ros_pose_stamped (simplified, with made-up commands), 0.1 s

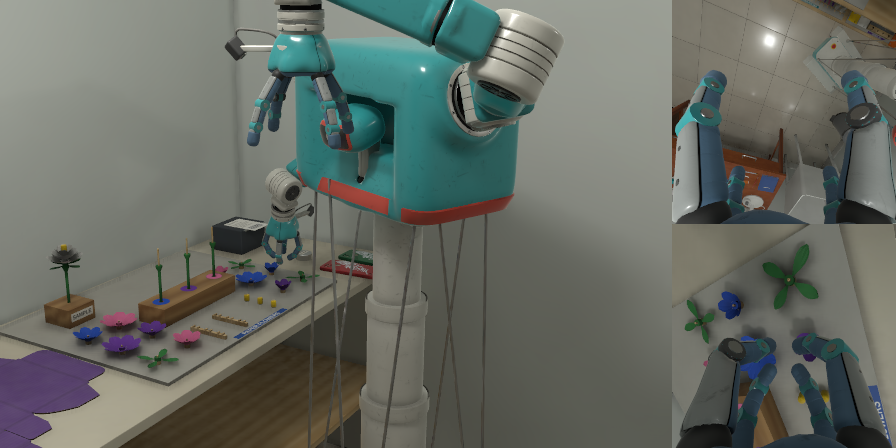R -38 -509 905, -15 -32 -93, 64 68 -34, 26, tips 0 -19 123, 20 0 123, 0 20 123, -20 0 123. L 424 313 1393, 0 0 -100, 0 -100 0, 126, tips 0 73 123, 73 0 123, 0 -73 123, -73 0 123. Base. Camera 1009 1225 1590, -55 -78 -29, -82 57 0
right_pose: {position: {x: -0.0379, y: -0.5094, z: 0.9050}, orientation: {x: -0.353, y: -0.918, z: 0.182, w: 0.014}}
right_gripper: {position: 0.0259}
right_thumb: {thumb_x: 0.0000, thumb_y: -0.0195, thumb_z: 0.1234}
right_index: {index_x: 0.0199, index_y: 0.0000, index_z: 0.1230}
right_middle: {middle_x: 0.0000, middle_y: 0.0199, middle_z: 0.1235}
right_ring: {ring_x: -0.0195, ring_y: 0.0000, ring_z: 0.1231}
left_pose: {position: {x: 0.4238, y: 0.3131, z: 1.3934}, orientation: {x: 1.000, y: 0.000, z: -0.001, w: 0.000}}
left_gripper: {position: 0.1261}
left_thumb: {thumb_x: 0.0000, thumb_y: 0.0727, thumb_z: 0.1231}
left_index: {index_x: 0.0728, index_y: 0.0000, index_z: 0.1231}
left_middle: {middle_x: 0.0000, middle_y: -0.0728, middle_z: 0.1231}
left_ring: {ring_x: -0.0728, ring_y: 0.0000, ring_z: 0.1231}
base: {forward: 0.0000, left: 0.0000, turn_left: 0.000}

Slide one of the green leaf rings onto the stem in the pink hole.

right_pose: {position: {x: -0.0595, y: -0.5156, z: 0.9005}, orientation: {x: -0.413, y: -0.900, z: 0.139, w: 0.009}}
right_gripper: {position: 0.0260}
right_thumb: {thumb_x: 0.0000, thumb_y: -0.0192, thumb_z: 0.1237}
right_index: {index_x: 0.0202, index_y: 0.0000, index_z: 0.1234}
right_middle: {middle_x: 0.0000, middle_y: 0.0193, middle_z: 0.1235}
right_ring: {ring_x: -0.0191, ring_y: 0.0000, ring_z: 0.1235}
left_pose: {position: {x: 0.4238, y: 0.3131, z: 1.3934}, orientation: {x: 1.000, y: 0.000, z: -0.002, w: 0.000}}
base: {forward: 0.0001, left: 0.0000, turn_left: 0.000}
